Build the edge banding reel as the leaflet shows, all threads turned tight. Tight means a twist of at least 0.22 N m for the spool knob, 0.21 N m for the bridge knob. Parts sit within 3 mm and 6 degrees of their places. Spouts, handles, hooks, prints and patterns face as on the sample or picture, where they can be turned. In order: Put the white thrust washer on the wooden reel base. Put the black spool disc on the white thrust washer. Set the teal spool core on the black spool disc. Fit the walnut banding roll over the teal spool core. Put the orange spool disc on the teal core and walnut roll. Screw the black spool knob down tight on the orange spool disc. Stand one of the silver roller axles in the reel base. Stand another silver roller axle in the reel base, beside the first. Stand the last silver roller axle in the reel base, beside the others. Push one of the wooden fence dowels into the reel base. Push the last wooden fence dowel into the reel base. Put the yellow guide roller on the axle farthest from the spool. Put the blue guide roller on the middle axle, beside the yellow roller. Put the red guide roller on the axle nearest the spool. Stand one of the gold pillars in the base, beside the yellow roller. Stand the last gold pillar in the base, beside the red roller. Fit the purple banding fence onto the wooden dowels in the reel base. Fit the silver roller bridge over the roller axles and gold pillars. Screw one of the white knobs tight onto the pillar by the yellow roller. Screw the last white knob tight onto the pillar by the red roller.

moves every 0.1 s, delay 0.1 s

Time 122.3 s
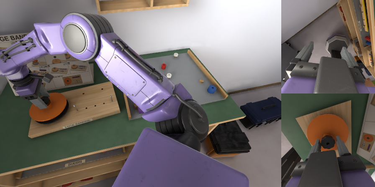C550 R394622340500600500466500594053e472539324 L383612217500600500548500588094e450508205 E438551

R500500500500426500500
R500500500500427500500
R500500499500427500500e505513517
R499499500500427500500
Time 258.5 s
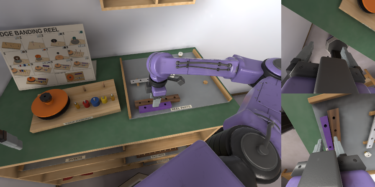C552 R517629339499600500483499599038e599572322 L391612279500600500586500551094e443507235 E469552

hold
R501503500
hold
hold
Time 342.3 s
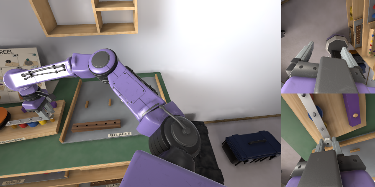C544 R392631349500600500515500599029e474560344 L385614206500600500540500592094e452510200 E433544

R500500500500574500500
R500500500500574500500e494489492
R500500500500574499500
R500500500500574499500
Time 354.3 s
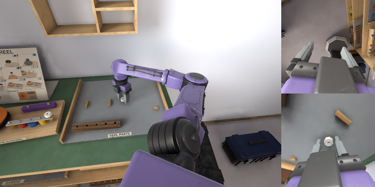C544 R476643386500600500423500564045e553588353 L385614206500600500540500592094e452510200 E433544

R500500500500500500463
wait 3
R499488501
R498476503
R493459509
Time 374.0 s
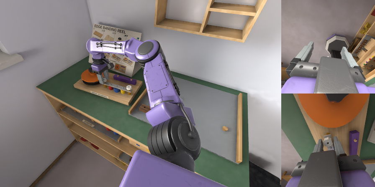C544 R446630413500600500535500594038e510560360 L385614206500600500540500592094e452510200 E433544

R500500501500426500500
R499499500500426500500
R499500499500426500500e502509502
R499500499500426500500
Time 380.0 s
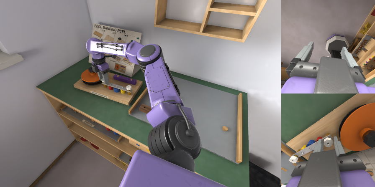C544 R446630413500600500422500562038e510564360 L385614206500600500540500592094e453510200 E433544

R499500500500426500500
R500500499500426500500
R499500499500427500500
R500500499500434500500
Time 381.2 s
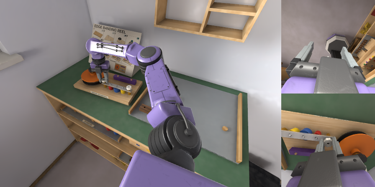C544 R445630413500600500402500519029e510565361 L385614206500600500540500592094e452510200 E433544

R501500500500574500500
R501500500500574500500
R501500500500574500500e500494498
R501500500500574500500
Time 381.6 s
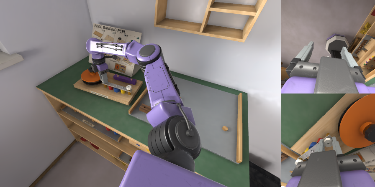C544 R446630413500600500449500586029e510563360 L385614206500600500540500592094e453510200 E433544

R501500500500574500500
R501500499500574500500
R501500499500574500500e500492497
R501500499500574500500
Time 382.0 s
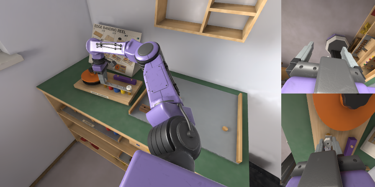C544 R446630413500600500530500596029e509561360 L385614206500600500540500592094e452510200 E433544

R501500499500574500500
R501500499500574500500e496491497
R501500499500574500500
R501500499500574499500
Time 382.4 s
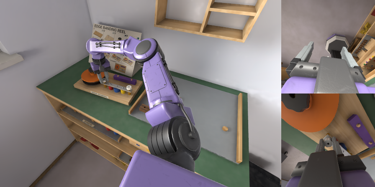C544 R446630413500600500591500542029e508558359 L385614206500600500540500592094e453510200 E433544

R501500498500574499500e494490495
R501500498500574499500
R500500499500574500500
R501500499500570500500
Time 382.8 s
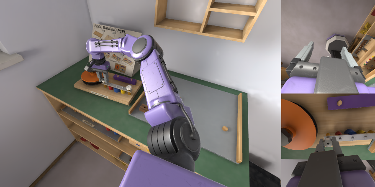C544 R446630412500600500592500460029e506554357 L385614206500600500540500592094e453510200 E433544

R501500499500551500500e494494497
hold
hold
hold
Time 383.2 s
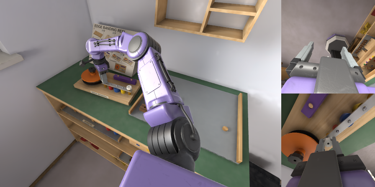C544 R446630412500600500551500414029e504552356 L385614206500600500540500592094e453510199 E433544

hold
hold
R500499499500500500500
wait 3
R500499500500500500500
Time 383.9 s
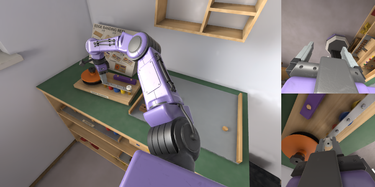C544 R445630412500600500548500412029e503552356 L385614206500600500540500592094e453510200 E433544

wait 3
R501500499500476500510
R502500499500452500509
R502500499500435499500
R502500499500429499500e510511506
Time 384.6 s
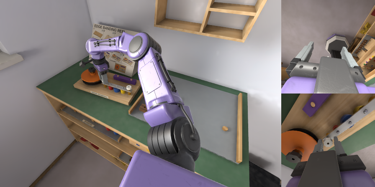C544 R445630412500600500565500424038e504553356 L385614206500600500540500592094e453510200 E433544

R501500500500427499500
R501500500500426500500
R501500501500426500500
R501500500500426500500e508512505
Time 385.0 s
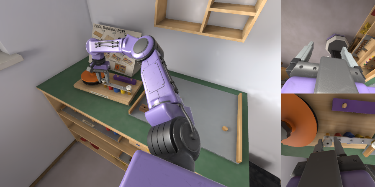C544 R446630412500600500600500495038e507556358 L385614206500600500540500592094e452510200 E433544

R500500500500426500500
R500500501500426500500
R500500501500426500500
R500500501500427500500
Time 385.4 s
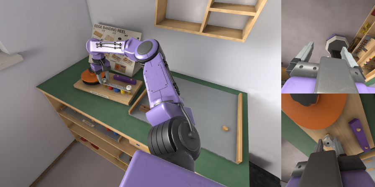C544 R446630412500600500570500571038e509559359 L385614206500600500540500592094e452510200 E433544

R500500501500427500500e502510503
R500500501500426500500
R500500500500426499500
R499500500500426500500
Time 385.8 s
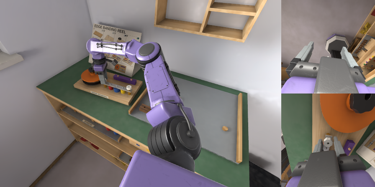C544 R446630413500600500494500600038e510562360 L385614206500600500540500592094e453510200 E433544

R499500500500426500500
R499500500500426500500e501509502
R499500500500426500500
R500500500500426500500
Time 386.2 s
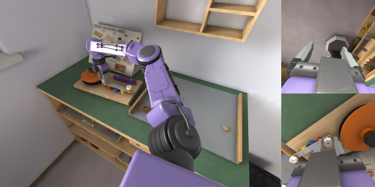C544 R446630413500600500422500562038e510564360 L385614206500600500540500592094e453510200 E433544

R500499500500426500500
R500499499500426500500
R499499499500426500500
R499500499500434500500
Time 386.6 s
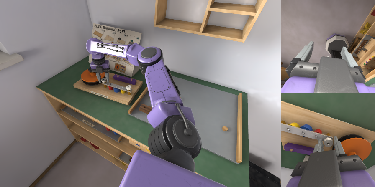C544 R446630413500600500401500484038e511566361 L385614206500600500540500592094e453510200 E433544

R500500499500473500500e502505501
R500500500500518501487
R501500500500552501500
R500500500500567500500
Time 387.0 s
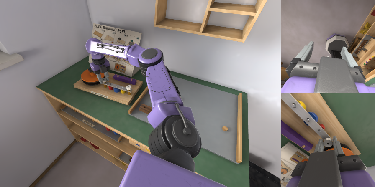C544 R445630413500600500417500445029e511567361 L385614206500600500540500592094e453510200 E433544

R500500500500572500500
R501500500500574500494
R501500501500574500500e499495499
R501500500500574500500
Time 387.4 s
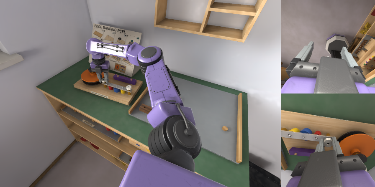C544 R445630413500600500402500520029e511565361 L385614206500600500540500592094e453510200 E433544

R501500500500574500500
R501500500500574500500
R501500500500574500500e499493498
R502500500500574500500
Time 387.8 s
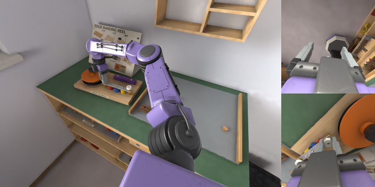C544 R446630413500600500449500586029e510563360 L385614206500600500540500592094e453510200 E433544

R502500500500574500500
R502500500500574500500e498494499
R502500499500574500500
R502500499500574500500
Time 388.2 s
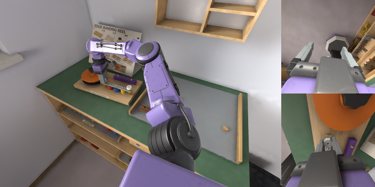C544 R446630413500600500530500595029e510561360 L385614206500600500540500592094e453510200 E433544

R502500499500574500500
R501500499500574499500e495493497
R501500498500574499500
R501500498500574500500
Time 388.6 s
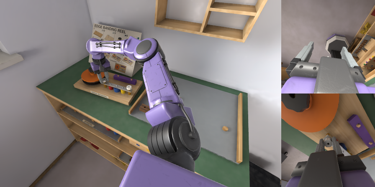C544 R446630413500600500591500542029e508558359 L385614206500600500540500592094e453510199 E433544

R501500498500574500500
R501500498500574500500
R501500498500574500500e490489495
R501500499499570500500
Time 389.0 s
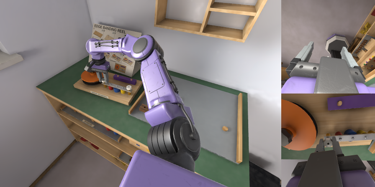C544 R446630412500600501592501460029e506554357 L385614206500600500540500592094e453510199 E433544

R501500499499550500500
R501500499500528500500
hold
hold
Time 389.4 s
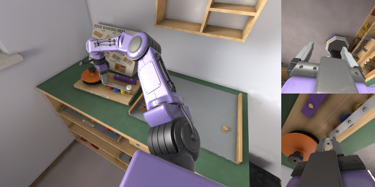C544 R446630413500600500551500414029e504552356 L385614206500600500540500592094e453510200 E433544

hold
hold
R500499499500500500500
hold
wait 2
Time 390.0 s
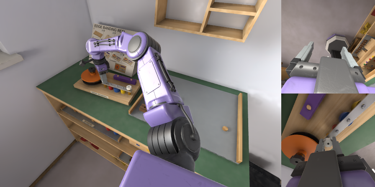C544 R445630412500600500548500412029e503552356 L385614206500600500540500592094e453510199 E433544

R500499499500500500500
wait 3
R501500499500476500510
R501500498500452499508
R501500499500435499500
R501500500500429500500e510511506
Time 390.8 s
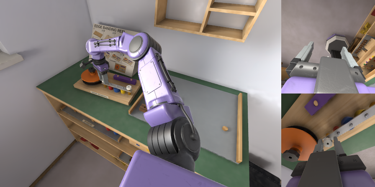C544 R445630412500600500572500431037e504552356 L385614206500600500540500592094e452510200 E433544

R501500501500427500500
R501500500500426500500
R501500500500426500500e508512505
R501500500500426500500
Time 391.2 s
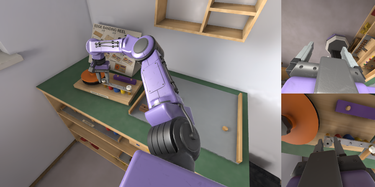C544 R446630412500600500600500506037e507555358 L385614206500600500540500592094e452510199 E433544

R501500501500426499500
R501500501500426499500
R500500501500426500500e504511504
R500500501500427500500
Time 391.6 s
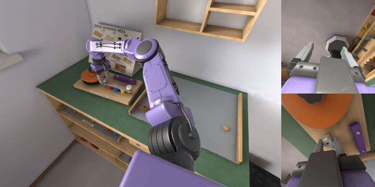C544 R446630412500600500562500578037e509559359 L385614206500600500540500592094e453510199 E433544

R500500501500427500500
R499500501500426500500
R499500500500426500500
R499499500500426500500e502508502
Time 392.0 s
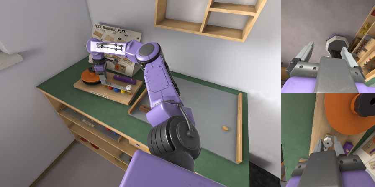C544 R446630413500600500484500599037e510562360 L385614206500600500540500592094e452510200 E433544

R499500499500426500500
R500500500500426500500
R499500500500426500500
R499500500500426500500
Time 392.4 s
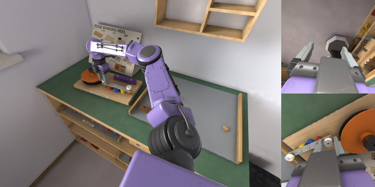C544 R446630413500600500416500554037e510564360 L385614206500600500540500592094e452510200 E433544

R499500499500426500500e502507501
R499500499500427500500
R500500499500427500500
R500499500500434500500
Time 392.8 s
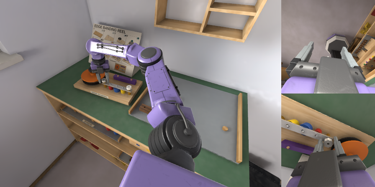C544 R445630413500600500404500474037e511566361 L385614206500600500540500592094e453510200 E433544

R500500500500472500500
R500499500500517500487e501502500
R500500500500552500500
R500500500500567500500
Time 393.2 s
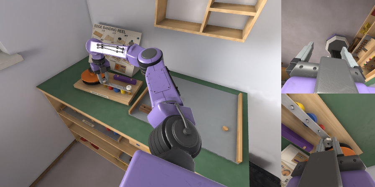C544 R445630413500600500413500451029e511567361 L385614206500600500540500592094e453510200 E433544

R500500500501572500500
R501500500501574500494
R501500500501574500500
R501500500500574500500e500496499
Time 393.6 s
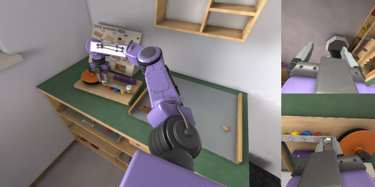C544 R445630413500600500405500530029e510566361 L385614206500600500540500592094e453510200 E433544

R501500500500574500500
R501500500500574500500
R501500500500574500500
R501500500500574500500
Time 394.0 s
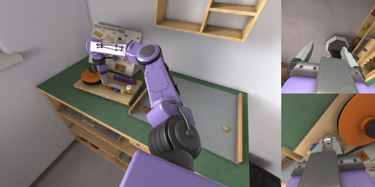C544 R446630413500600500458500591029e510564360 L385614206500600500540500592094e453510200 E433544

R501500500501574500500
R501500500501574500500e500493498
R501500499501574500500
R501500499500572500500
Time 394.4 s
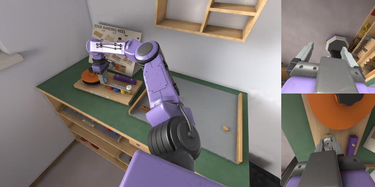C544 R446630413500600500539500592030e509561360 L385614206500600500540500592094e453510200 E433544

R500500500500559500500
R500500500500500500500
hold
hold
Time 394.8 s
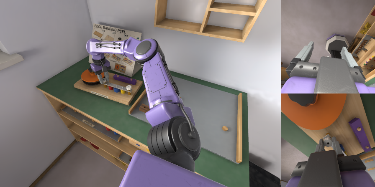C544 R446631412500600500574500567029e508559359 L385614206500600500540500592094e453510200 E433544

hold
hold
R501500500500498500490
hold
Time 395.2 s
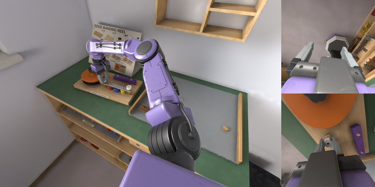C544 R446631412500600500566500575029e509559359 L385614206500600500540500592094e453510200 E433544

hold
R501500500500503500500
R501500500500508500500
R500500499500514500500
R500500499500518500500
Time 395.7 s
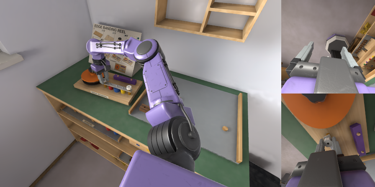C544 R446631412500600500568500573028e509559359 L385614206500600500540500592094e453510200 E433544

R500500500500516500500
hold
R500500500
hold
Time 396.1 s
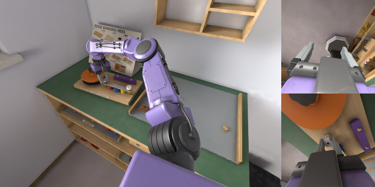C544 R446631412500600500578500563028e508558359 L385614206500600500540500592094e453510200 E433544

hold
R500500500500502500513
hold
hold
hold
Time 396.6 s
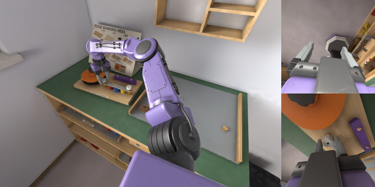C544 R446631412500600500579500561041e508558359 L385614206500600500540500592094e453510200 E433544

hold
hold
R504490494500500500540e512498501
R508479487500500500540
R513464478500500500540
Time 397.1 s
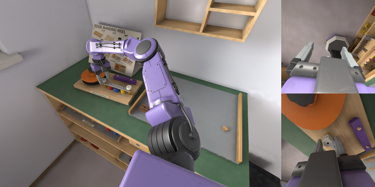C544 R446630412500600500579500561052e509558359 L385614206500600500540500592094e453510200 E433544

R518452470500500500513
R521444465
R522441463e543492496
R521445465e537498496
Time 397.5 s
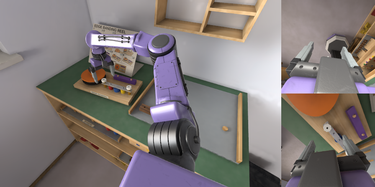C544 R451616404499600501580500561094e522553358 L385614206500600500540500592094e452510200 E433544

R519451469e529505498
R515463476e519509500
R511474483e511509501
R506485491e505506501
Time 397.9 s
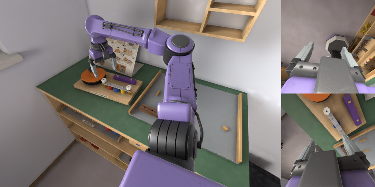C544 R457600393499600501579500561094e533554357 L385614206500600500540500592094e452510200 E433544

Re501503501
hold
R500499499500500499500
hold
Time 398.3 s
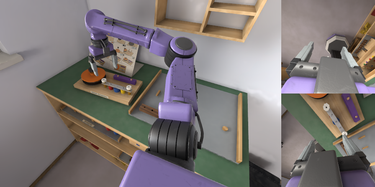C544 R458596391500600500579500561094e534556358 L385614206500600500540500592094e453510200 E433544

hold
hold
hold
hold
